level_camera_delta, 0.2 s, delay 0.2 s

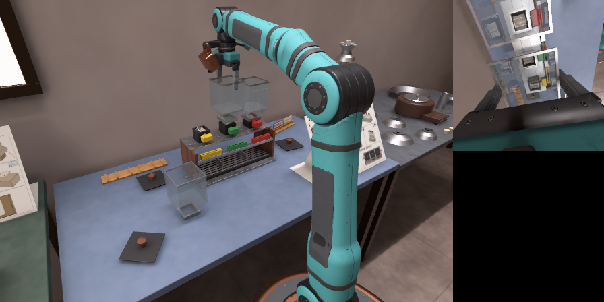R -1 296 1045, 0 100 0, 53 0 -85, 104. Base. Camera 668, 0 50 86, 100 1 0

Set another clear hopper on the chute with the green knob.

R499514499500501500490 B500500500
